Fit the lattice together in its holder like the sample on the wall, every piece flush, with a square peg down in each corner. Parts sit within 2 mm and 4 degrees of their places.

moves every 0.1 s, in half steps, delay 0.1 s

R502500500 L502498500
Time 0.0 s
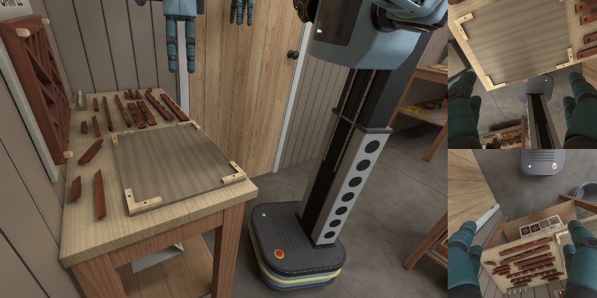C531 R512505482500600500516500401112t519434631i519566631m481566631r481434631e554444546 L475525384500600500484500599112t519566631i519434631m481434631r481566631e543480350

L505506497502498498500
L509530481512486488500
L521572457530466472500
R502498498 L536622422551440455500e515570468
L555664389567414441500e531594456
L574690353576388434500e546610450
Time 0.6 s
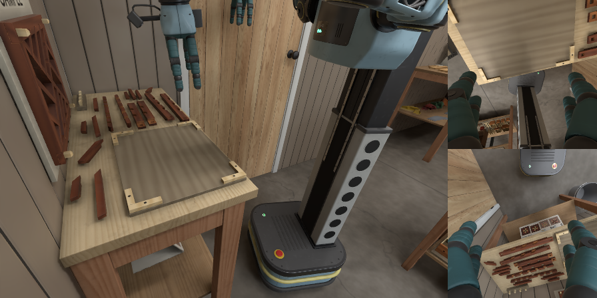C531 R511506482500600500516500401112t519434631i519566631m481566631r481434631e553444546 L477535379512598515468490594112t519566631i519434631m481434631r481566631e544486347

L593698322576368436500e562620449
L614688292567356445500e581616447
L631666273551354457500e590602451
L639632270531364468500e589582457
L634594291513386478500e578560467
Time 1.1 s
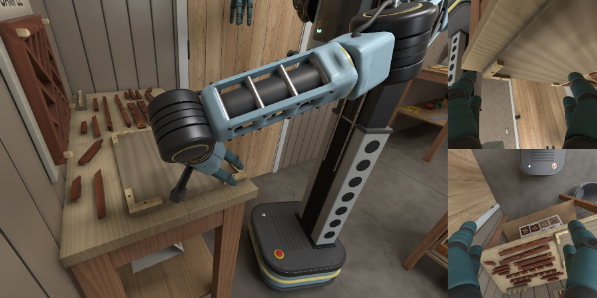C531 R511505481500600500516500401112t519434631i519566631m481566631r481434631e554444546 L496573344506568573404485522112t519566631i519434631m481434631r481566631e557509336

L609558338502416486500e558542478
L569528401499450492500e534522489
L533510456e515510496
Le502500500
L502498500
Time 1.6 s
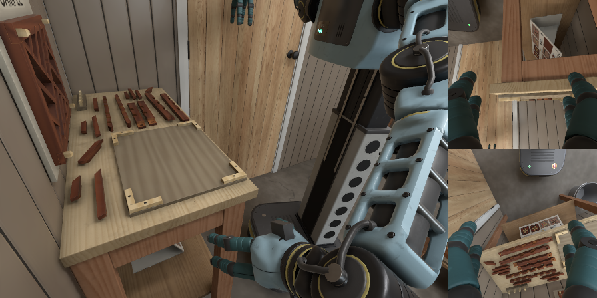C531 R512505482500600500516500401112t519434631i519566631m481566631r481434631e553444546 L515586312470564570407496464112t519566631i519434631m481434631r481566631e569518332

hold
hold
hold
L503510508498502498500
L509540522493506493500e499512506
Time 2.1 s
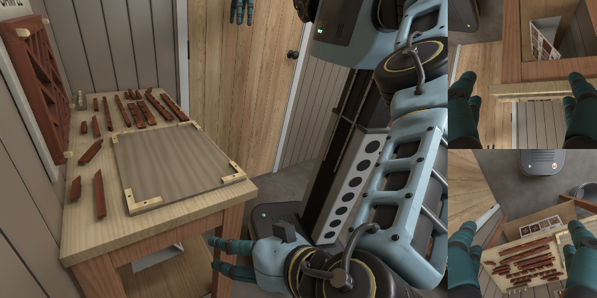C531 R512505481500600500516500401112t519434631i519566631m481566631r481434631e553444546 L515586312470565570407496464112t519566631i519434631m481434631r481566631e569518332

L522588542488510484500e497530518
L543642567481518475500e495552536
L571694593474526468500e493578558
L607732621471534463500e502594579
L651754644469540463500e518608594
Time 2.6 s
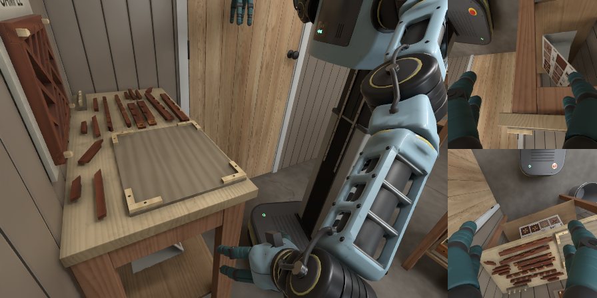C531 R511505481500600500516500401112t519434631i519566631m481566631r481434631e553444546 L521607321484573566404504473112t519566631i519434631m481434631r481566631e568525337

L694758664469544463500e537614609
L734742680473548466500e555610619
L761712692478548468500e569600623
L773672694486546474500e579584621
L764628687491542478500e580564613
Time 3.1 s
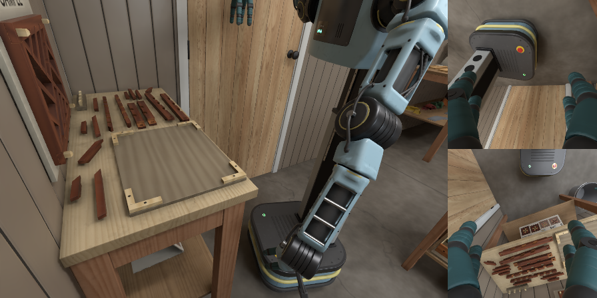C531 R511505482500600500516500401112t519434631i519566631m481566631r481434631e553444546 L561658354523583551404526500112t519566631i519434631m481434631r481566631e576548358

L738588665497536481500e572546598
L695554634498528486500e559530578
R502500500 L636528595499520490500e542518555
L577512554e524508532
Le508502513
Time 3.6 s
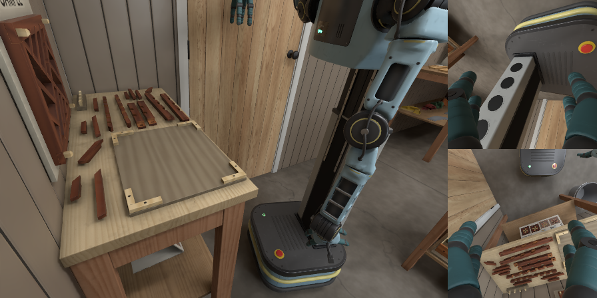C531 R512505482500600500516500401112t519434631i519566631m481566631r481434631e553444546 L609677387544580540410538522112t519566631i519434631m481434631r481566631e592557378

hold
hold
hold
hold
B501500501
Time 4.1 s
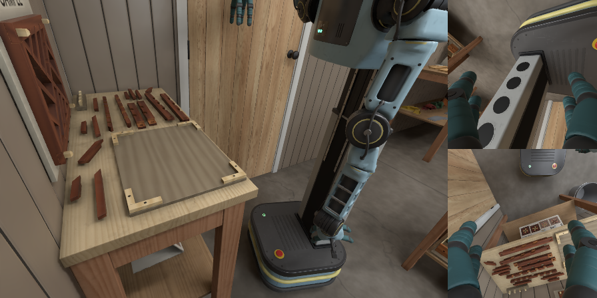C531 R511506482500600500516500401112t519434631i519566631m481566631r481434631e553444546 L611677389545580539411539523112t519566631i519434631m481434631r481566631e592558378

B503498508
B507496518
B512493531
B517491542
B521488552
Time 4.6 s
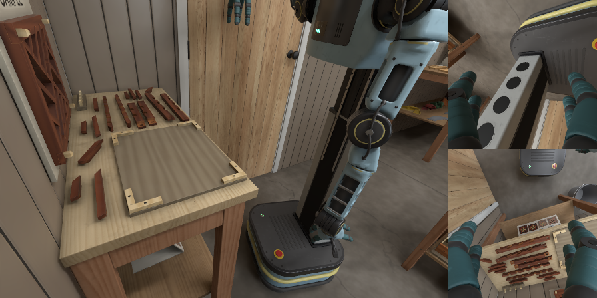C531 R508505478500600500520500402112t519434631i519566631m481566631r481434631e546444544 L611677390543580542410539519112t519566631i519434631m481434631r481566631e592558379

B524487561
B527485568
B530485574
B532484579
B533483581
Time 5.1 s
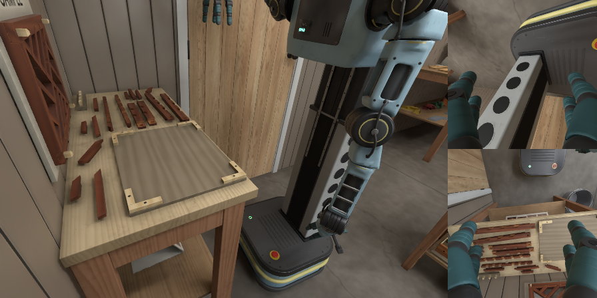C531 R487505456500600500545500411112t519434631i519566631m481566631r481434631e503444527 L609677397531580551408539495112t519566631i519434631m481434631r481566631e594558382

B533483581
B532484579
L502500501 B531484576
B528485571
B526487565
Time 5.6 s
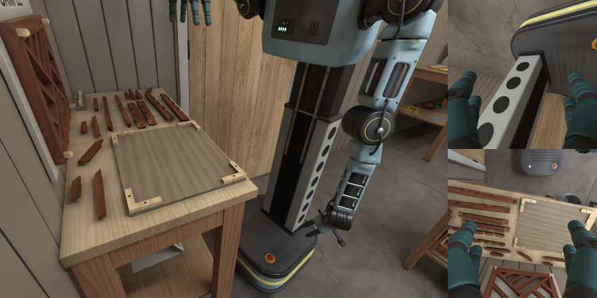C531 R471506428500600500566500425112t519434631i519566631m481566631r481434631e473444504 L606677404517580558412539472112t519566631i519434631m481434631r481566631e595558384

B522488556
B518490546
B514492535
B510495524
B505497512
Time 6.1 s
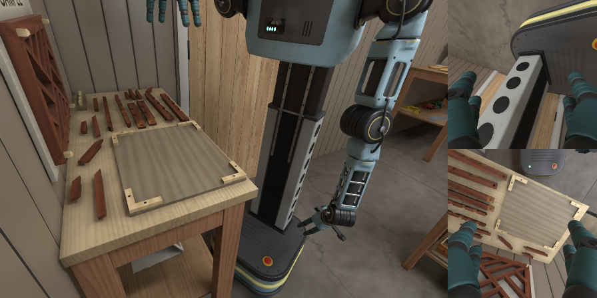C531 R466506405500600500580500440112t519434631i519566631m481566631r481434631e451444479 L602677408505580560420539455112t519566631i519434631m481434631r481566631e595558386

hold
hold
hold
hold
hold
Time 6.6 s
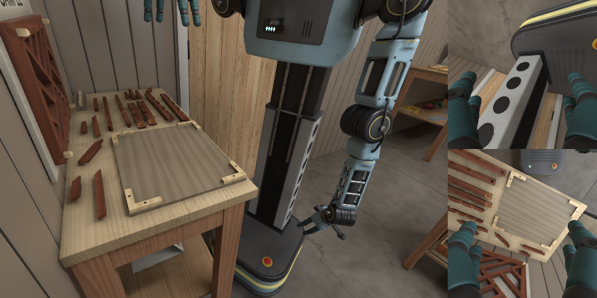C531 R466505404500600500581500441112t519434631i519566631m481566631r481434631e450444478 L602677408504580560420539454112t519566631i519434631m481434631r481566631e595558387

R493496508502494499500t500508500i500492500m500492500r500508500
R487492520500488497500t500512500i500488500m500488500r500512500
R475498536502478496500t500511500
R463510548501468494500t500511499i500489499m500489499r500511499
R452528559502460493500t500511500i500489500m500489500r500511500
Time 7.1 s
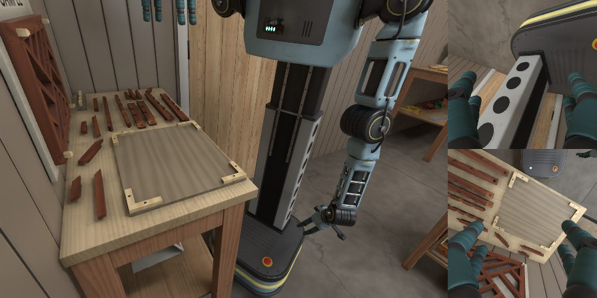C531 R464505406501600500584499446095t519445631i519556632m481556632r481444632e449446481 L602677408504580560420539454112t519566631i519434631m481434631r481566631e595557386

R446544565504456492500t500511500i500489500m500489500r500511500
R443558570504454492500t500512500i500488500m500488500r500512500
R443568570504454492500t500512500i500489500m500489500r500511500e470608560
R442578573503452490500t500512500i500489500m500489500r500511500
R442584573503452490500t500512500i500488500m500488500r500512500
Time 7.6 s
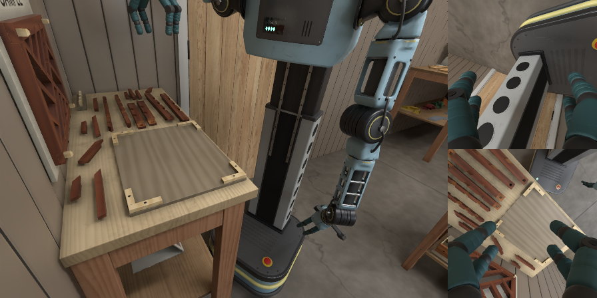C531 R451515420508600503597493476060t519463631i519539631m481539631r481461631e442468496 L602677408504580560420539454112t519566631i519434631m481434631r481566631e595557386

R442594573503452490500t500512500i500488500m500488500r500512500
R443602570501452492500t500512500i500488500m500488500r500512500
R443610570501452492500t500508500i500488500m500488500r500512500
R446618571500452490500t500506500i500492500m500492500r500508500e536628538
R444626572500454490500t500504500i500494500m500494500r500506500e542584539 Le503500500
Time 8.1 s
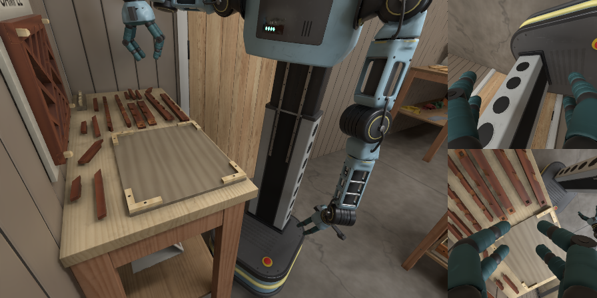C531 R438535434515599506598485510028t519479631i519523631m481523631r481477631e444500505 L602677408505580560420539454112t519566631i519434631m481434631r481566631e595557386

R445632574500454490500t500503499i500497499m500497499r500503499e540552537
R446634571500456490500t500506498i500491497m500491497r500509497
R451630564500460493500t500501500i500498500m500498500r500502500
R461618552499466496500
R472598539498474497500t500497501
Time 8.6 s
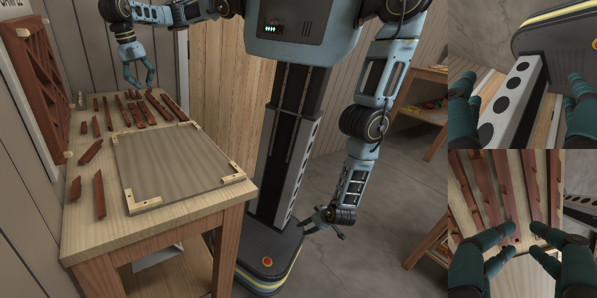C531 R428560447521597510590477537014t519485630i519516630m481516630r481484630e450508510 L602677408504580560420539454112t519566631i519434631m481434631r481566631e594557386

R484562525499484498500
R491532512t500499500
hold
hold
R503498500
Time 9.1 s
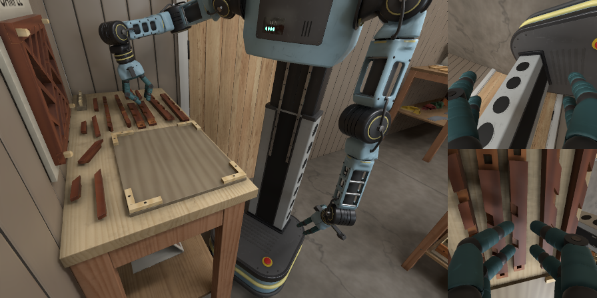C531 R424573452522597512584475548019t519482631i519518631m481518631r481482631e450509511 L602677408504580560420539454112t519566631i519434631m481434631r481566631e594557386

hold
R504510502
R505534504
R506546505501502502500
R505540504
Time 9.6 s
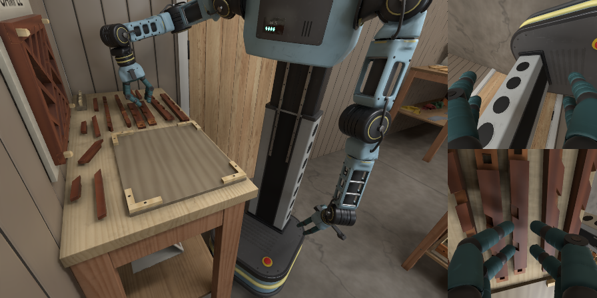C531 R424576452521597512584475548019t519482631i519518631m481518631r481482631e451509511 L602677408504580560420539454112t519566631i519434631m481434631r481566631e594557386

R505524504
R507510502
R511504504
R516500508
R517498510
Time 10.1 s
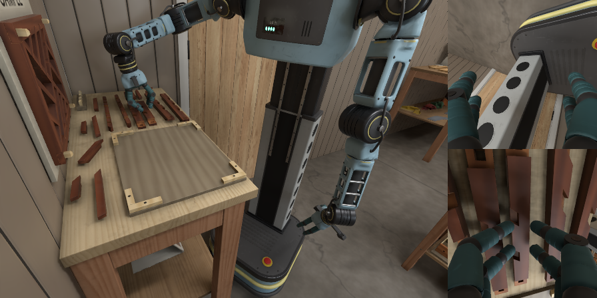C531 R425581453521597512585476547019t519482631i519518631m481518631r481482631e451510511 L602677408504580560420539454112t519566631i519434631m481434631r481566631e594557386

R515498506
R508494504
R503488500
R499478498
R499470498
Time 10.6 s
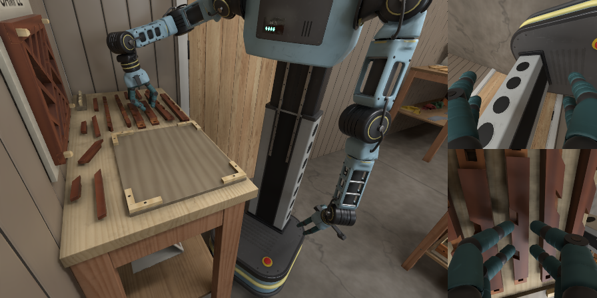C531 R427579454521597512585476547019t519482631i519518631m481518631r481482631e453511512 L602677408504580560420539454112t519566631i519434631m481434631r481566631e594557386

R502470499
R503478500
hold
hold
hold
